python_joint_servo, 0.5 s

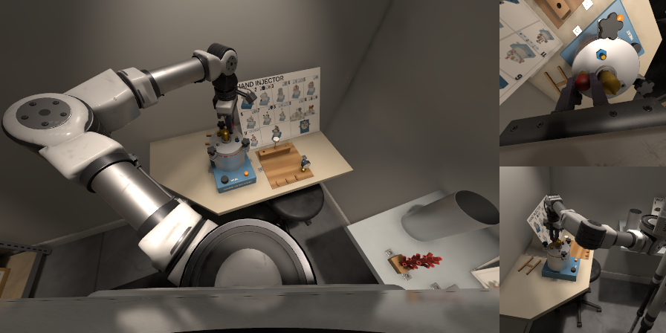R joints -61 109 91 103 71 85 -123, 727 62 202, -1 -1 -100, -99 16 0, 25. Torso joints 648. Base. Head -1 55. Camera 242 -1 625, 57 -1 -82, -2 -100 0
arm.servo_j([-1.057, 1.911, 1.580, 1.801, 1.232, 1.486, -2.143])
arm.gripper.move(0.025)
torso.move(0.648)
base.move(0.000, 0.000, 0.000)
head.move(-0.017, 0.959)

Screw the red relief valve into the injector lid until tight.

arm.servo_j([-1.057, 1.878, 1.553, 1.803, 1.263, 1.514, -1.792])
arm.gripper.move(0.000)
head.move(-0.018, 0.959)
